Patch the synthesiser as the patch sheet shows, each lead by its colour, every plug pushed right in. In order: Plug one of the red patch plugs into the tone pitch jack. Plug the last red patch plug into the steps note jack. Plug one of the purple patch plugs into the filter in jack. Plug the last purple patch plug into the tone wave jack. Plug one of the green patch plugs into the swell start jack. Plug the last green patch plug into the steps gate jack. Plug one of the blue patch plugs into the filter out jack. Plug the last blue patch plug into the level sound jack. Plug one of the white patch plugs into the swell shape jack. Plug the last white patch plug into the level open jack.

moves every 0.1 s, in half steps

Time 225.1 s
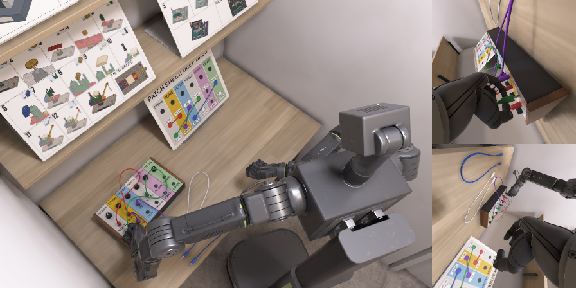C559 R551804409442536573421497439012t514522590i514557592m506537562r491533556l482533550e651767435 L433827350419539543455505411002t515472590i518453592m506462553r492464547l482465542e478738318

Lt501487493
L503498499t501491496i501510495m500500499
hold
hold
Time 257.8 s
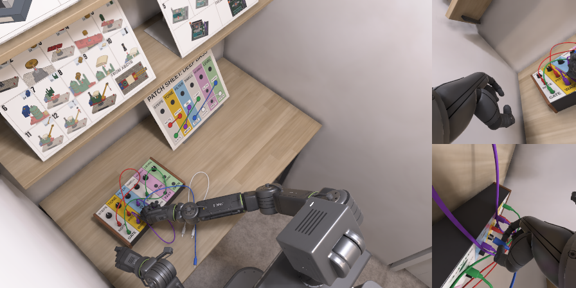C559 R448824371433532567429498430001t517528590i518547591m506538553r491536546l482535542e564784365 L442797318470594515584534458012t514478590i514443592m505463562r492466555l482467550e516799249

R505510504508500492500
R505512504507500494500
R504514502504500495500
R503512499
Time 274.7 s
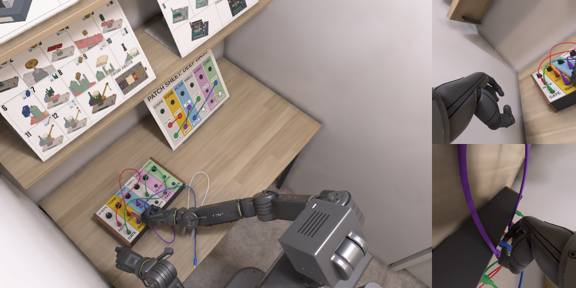C559 R448831371432526569429500430000t510529588i516547591m506538553r491536546l482535542e560785360 L442797318469594516584534458012t514478590i514443592m505463562r492466555l482467550e516799249

hold
hold
R501516507
R500518511
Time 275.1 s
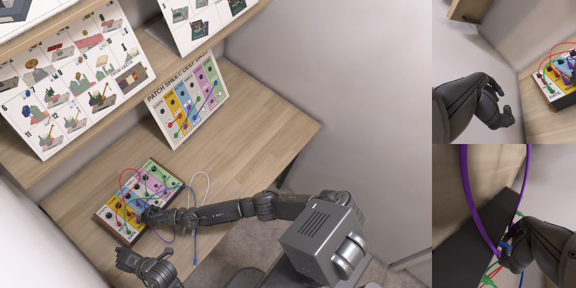C559 R448831371432526569429500430000t509530588i516547591m506538553r491536546l482535542e560785360 L442797318469594516584534458012t514478590i514443592m505463562r492466555l482467550e516799249

R502518512
R503518512
R506516511
R509516508
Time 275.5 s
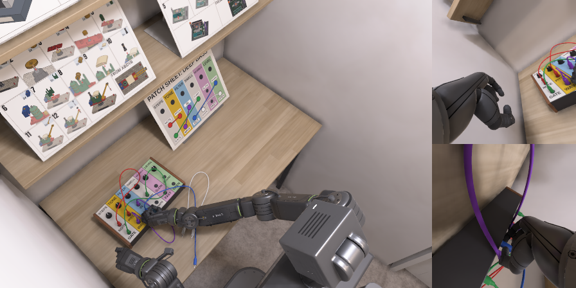C559 R448831371432526568429500429000t509530588i516547591m506538553r491536546l482535542e559784361 L442797317469594516584534458012t514478590i514443592m505463562r492466555l482467550e516799249

R509516504
R506516501
R504516500
R499514502
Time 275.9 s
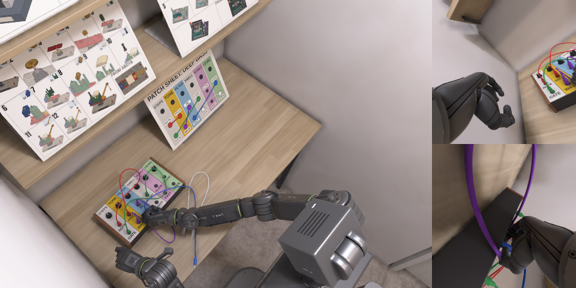C559 R448832370432526569429500430000t509530588i516547591m506538553r491536546l482535542e560785360 L442797318469594515584534458012t514478590i514443592m505463562r492466555l482467550e516799249

R500514504
R502514505
R504514506
hold
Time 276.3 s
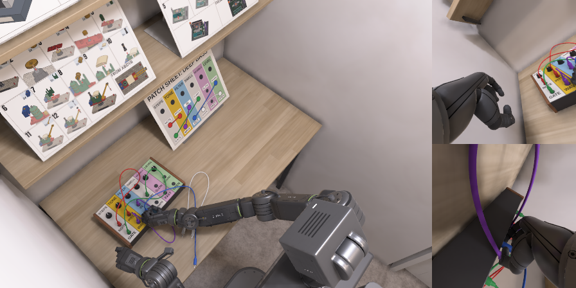C559 R448832371432526569429500430000t509530588i516547591m506538553r491536546l482535542e559784360 L442797318469594516584534458012t514478590i514443592m505463562r492466555l482467550e516799249

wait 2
R502512505t508517492i504483488r500500501
R503508503t507508498i502493495m499499504r500498502l501499503
R501504503t505497501i500505499m499500505r500497505l501498505
R500500500t504492503i499510500m500498507r500498508
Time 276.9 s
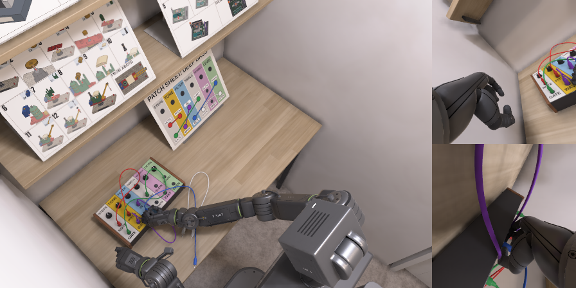C559 R448832371432526569429500430003t511528589i516549590m505537557r491534550l482534546e560785360 L442797318470594515584534458012t514478590i514443592m505463562r492466555l482467550e516799249

R499494497t505491503i498510500m500499506
R500488496t504492502i498509501m500500504
R503488493i498506500m500500502l500500501
R505488493i498504501m500500502l500500501
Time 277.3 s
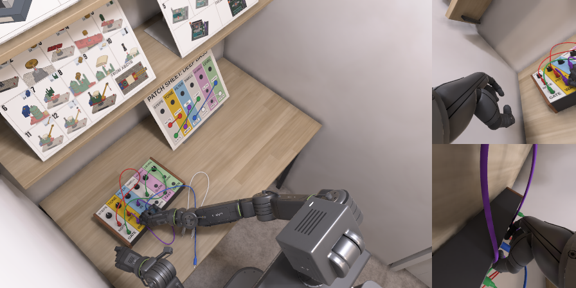C559 R448831370432526569429501429015t515520591i514558591m505537561r491534555l482533548e561786360 L442797318470594515584534458012t514478590i514443592m505463562r492466555l482467550e516799249

R508492492t500500499i499502500l500499502
R511492489t500505498i501496499m500500499
R518490484t500510497i502491497m500500497r500500498l500500499
R525482478t500514495i502487495l501500498e532512507
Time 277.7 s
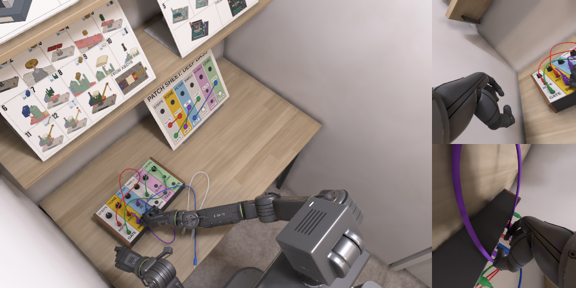C559 R449830368432526569429501430007t515525589i515554590m505536560r491534554l482533549e563787359 L442797318470594515584534458012t514478590i514443592m505463562r492466555l482467550e516799249

R532462472t500510496m500500497r500500497e538506527
R534438467t499494502i499505503m500500502r500500502l500500501e538496549
R537416464m500500502r500500502
R537406464m500500502
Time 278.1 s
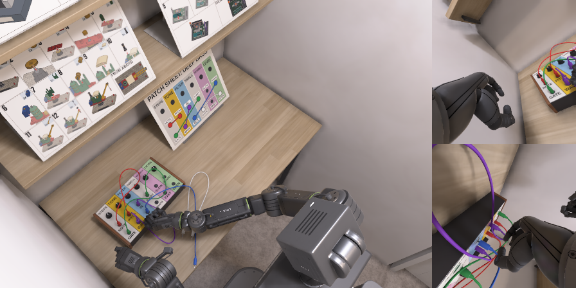C559 R454820363432526569429501430008t514524590i515555591m505536561r491534555l482533549e569787365 L442797318470594515584534458012t514478590i514443592m505463562r492466555l482467550e516799249

R534414467m500500502l500500502
R526432474
R518458484
hold
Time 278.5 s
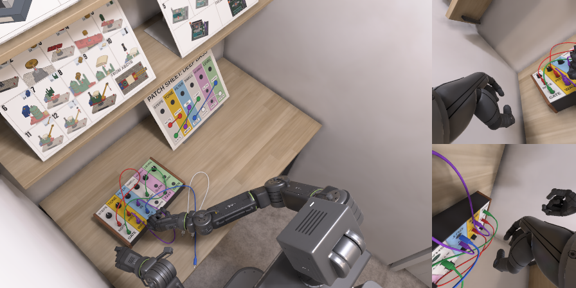C559 R458810359432526569429501430012t514522591i515556592m505536563r491534555l482533550e573784372 L442797318470594515584534458012t514478590i514443592m505463562r492466555l482467550e516799249

hold
hold
hold
R498508504498500499500
R494522508496500498500
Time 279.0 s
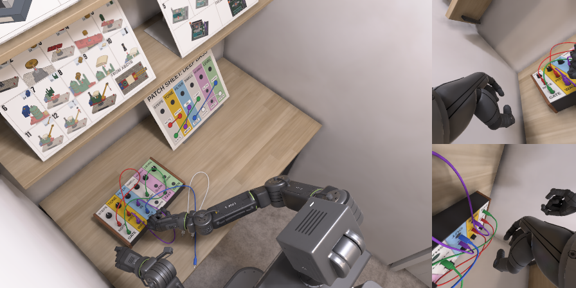C559 R458810360432527569429501430012t514522591i515556592m505536563r491534555l482533550e573784373 L442797318470594515584534458012t514478590i514443592m505463562r492466555l482467550e516799249

R488544517493500495500
R483562523491500492500
R480570526489500491500
R477568527489500491500
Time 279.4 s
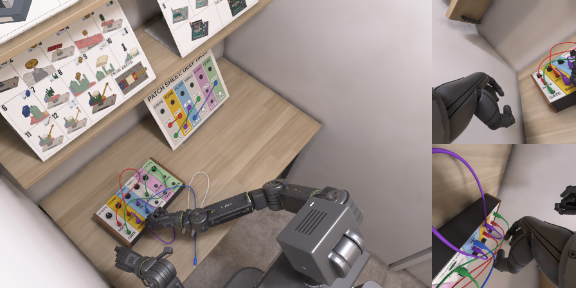C559 R455820363434533567429500430012t514522591i515556592m505536563r491534555l482533550e571785370 L442797318470594515584534458012t514478590i514443592m505463562r492466555l482467550e516799249

R480552526491500492500
R482536523
R482520521
R483512519
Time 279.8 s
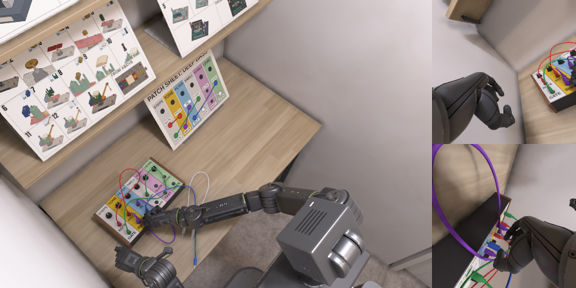C559 R452826367434537566429500430012t514522591i515556592m505536563r491534555l482533550e566785367 L442797318470594515584534458012t514478590i514443592m505463562r492466555l482467550e516799249

R483508519
R484506517
R487504514
R492502509
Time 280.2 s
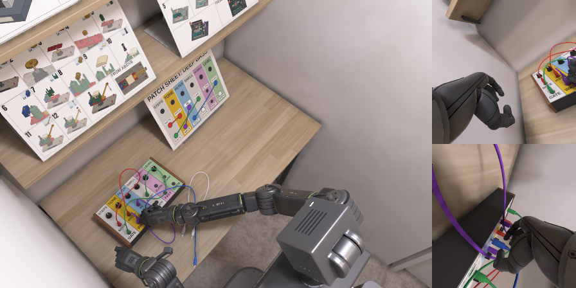C559 R449828370435537566429500430012t514522591i515556592m505536563r491534555l482533550e563784365 L442797318470594515584534458012t514478590i514443592m505463562r492466555l482467550e516799249

R496500505
hold
hold
R502498501
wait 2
Rt500505500i500495500
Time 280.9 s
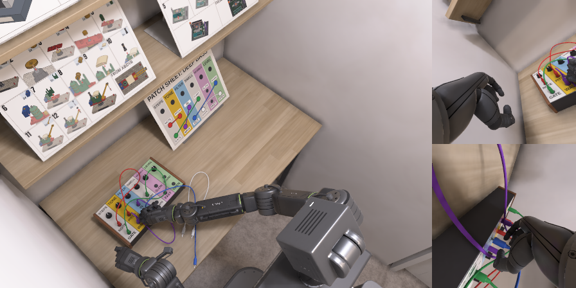C559 R448828371435537566429500430012t514522591i515556592m505536563r491534555l482533550e563784364 L442797318470594515584534458012t514478590i514443592m505463562r492466555l482467550e516799249

hold
Ri500495500
Ri501495500
Ri501495500
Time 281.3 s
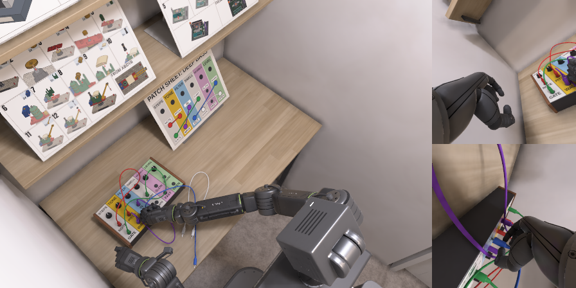C559 R448828371435537566429500430005t514526591i515551592m505536563r491534555l482533550e563784364 L442797318470594515584534458012t514478590i514443592m505463562r492466555l482467550e516799249

Rt501502500i501495500
Rt500498500i500498500
Rt501506496i501493495m500500499r500500499l501500499
Rt502514492i503487490m500500497r500500497l501500498
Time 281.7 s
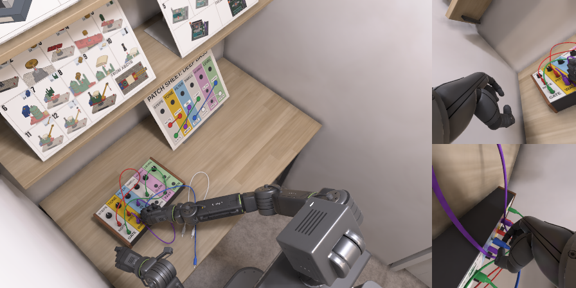C559 R448828371435537566429500430003t514526591i515548592m505536563r491534555l482533550e563784364 L442797318470594515584534458012t514478590i514443592m505463562r492466555l482467550e516799249

Rt503520488i504483486
Rt503518490i504484489m500500497l501500498
Rt503518490i504483489m500500497r500500498l501500498
Rr500500498
